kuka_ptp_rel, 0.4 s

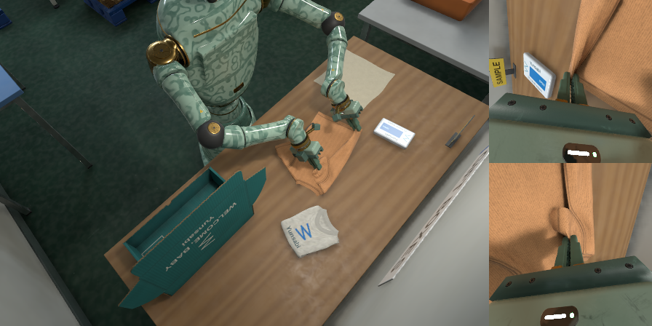R joints 84 18 -101 81 61 -66 -2, 625 -48 30, 57 11 -81, 80 17 58, 3. L joints 72 34 -84 89 51 -81 13, 632 195 31, 63 12 -77, -75 -16 -64, 4. Torso joints 296. Base. Camera 898 -588 1128, -39 29 -87, 71 70 -9

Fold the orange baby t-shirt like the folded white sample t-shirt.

R: PTP_REL {A1 0.28, A2 0.22, A3 0.14, A4 0.45, A5 0.49, A6 -0.38, A7 0.01}
R: GRIP(18.1)
L: PTP_REL {A1 -0.18, A2 0.43, A3 0.03, A4 1.45, A5 0.04, A6 -1.02, A7 0.82}
L: GRIP(11.8)
